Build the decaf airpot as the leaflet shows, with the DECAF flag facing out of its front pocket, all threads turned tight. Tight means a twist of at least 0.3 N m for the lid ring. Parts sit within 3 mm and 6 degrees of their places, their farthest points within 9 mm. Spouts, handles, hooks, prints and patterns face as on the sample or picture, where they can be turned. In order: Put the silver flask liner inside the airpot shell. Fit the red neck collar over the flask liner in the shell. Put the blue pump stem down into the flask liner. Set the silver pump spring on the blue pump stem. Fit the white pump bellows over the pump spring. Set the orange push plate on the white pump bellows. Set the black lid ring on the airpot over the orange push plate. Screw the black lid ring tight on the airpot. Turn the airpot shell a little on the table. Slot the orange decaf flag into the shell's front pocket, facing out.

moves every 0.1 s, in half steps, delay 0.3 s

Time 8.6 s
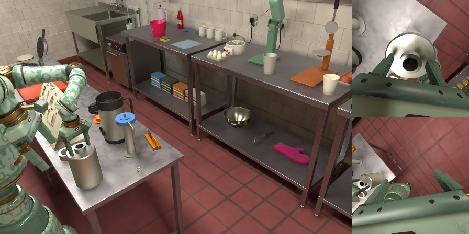C532 R404624410532594506519500402110e332606370 L381692502500600500440500420078e371628574

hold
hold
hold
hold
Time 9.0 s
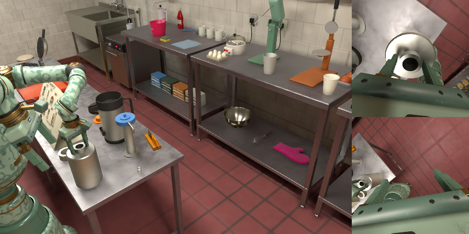C532 R404624410532594506519500402110e332606370 L380692502500600500440500420049e371628574

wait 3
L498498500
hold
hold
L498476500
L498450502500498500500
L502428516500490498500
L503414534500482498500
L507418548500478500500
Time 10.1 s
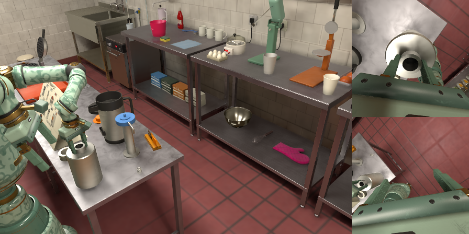C532 R404624410532594506519500402110e332606370 L380690502499600500440500420050e371627574

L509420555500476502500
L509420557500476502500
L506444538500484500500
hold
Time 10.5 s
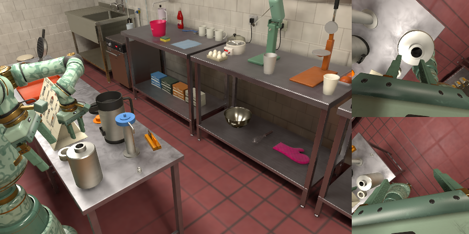C532 R404624410532594507519500402110e332606370 L382673509501600500450500413040e369617580

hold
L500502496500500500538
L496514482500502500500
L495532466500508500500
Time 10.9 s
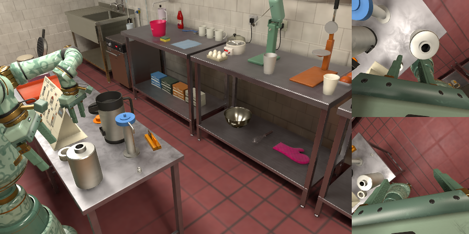C532 R404624410532594506519500402110e332606370 L383662517501600499460500408040e365611587

L493548450500520500500
L491554445502528500500
L489548453502528500500
L491536465500520500500
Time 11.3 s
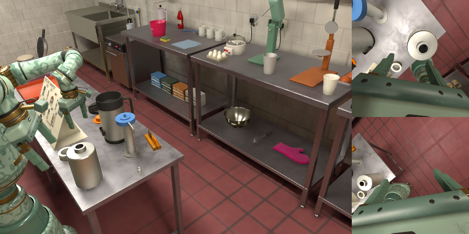C532 R404624410532594506519500402110e332606370 L383666513500600500458500409078e367613584

L494520482498510500500
L498506496
hold
L498498500500500500500
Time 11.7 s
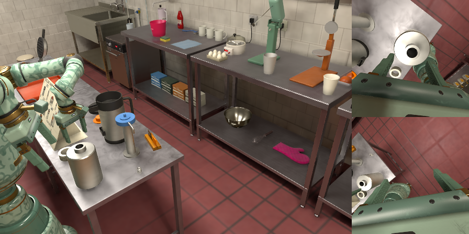C532 R404624410532594506519500402110e332606370 L381676502500600501442501419078e371618574

L500502500
L500520500
L500540502
L500548502
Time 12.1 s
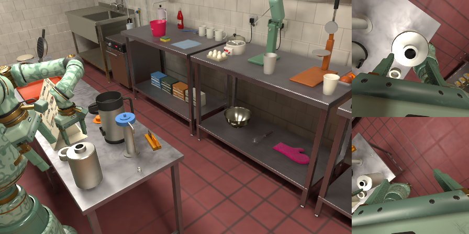C532 R404624410532594506519500402110e332606370 L380677502500600500441500419078e371619574

L500546500
L498542500
L498536500
L500522500
